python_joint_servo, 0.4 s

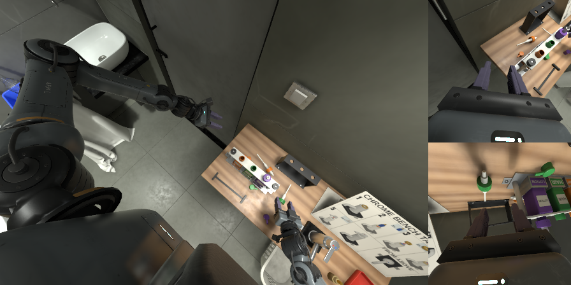R joints 28 62 -93 108 20 -27 63, 393 -229 1003, 65 30 -70, -37 93 6, 52. L joints 69 69 -113 109 -5 -2 -115, 468 239 1114, 47 -57 -67, -77 -64 0, 38. Torso joints 709. Base. Camera 200 34 1814, 24 21 -95, 66 -76 0
right.servo_j([0.486, 1.074, -1.630, 1.883, 0.350, -0.466, 1.103])
right.gripper.move(0.052)
left.servo_j([1.196, 1.207, -1.974, 1.900, -0.084, -0.035, -2.015])
left.gripper.move(0.038)
torso.move(0.709)
base.move(0.000, 0.000, 0.000)

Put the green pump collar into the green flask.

right.servo_j([0.405, 0.951, -1.588, 1.795, 0.428, -0.733, 1.197])
left.servo_j([1.195, 1.206, -1.974, 1.899, -0.083, -0.035, -2.014])
